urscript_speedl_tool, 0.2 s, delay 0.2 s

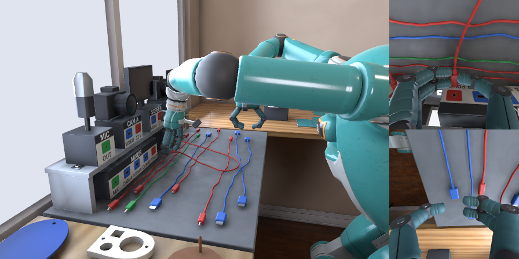R 202 294 1056, 6 98 18, -96 1 27, 29, tips 0 -24 130, 12 22 130, -12 22 131. L -82 314 848, -16 98 8, -29 3 -96, 7, tips 0 13 129, 12 -11 130, -12 -11 130. Base. Camera 346, 0 27 96, 100 1 0

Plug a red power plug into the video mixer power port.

speedl(in_tool([0.000, 0.000, 0.000, 0.00, 0.00, 0.00]), a=5) # right
rq_move(197) # right
set_thumb([0.000, 0.000, 0.000]) # right
set_index([0.000, 0.000, 0.000]) # right
set_middle([0.000, 0.000, 0.000]) # right
speedl(in_tool([-0.047, 0.008, 0.012, -0.01, -0.02, -0.02]), a=5) # left
rq_move(255) # left
set_thumb([0.000, 0.000, 0.000]) # left
set_index([0.000, 0.000, 0.000]) # left
set_middle([0.000, 0.000, 0.000]) # left
set_base([0.000, 0.000, 0.00])
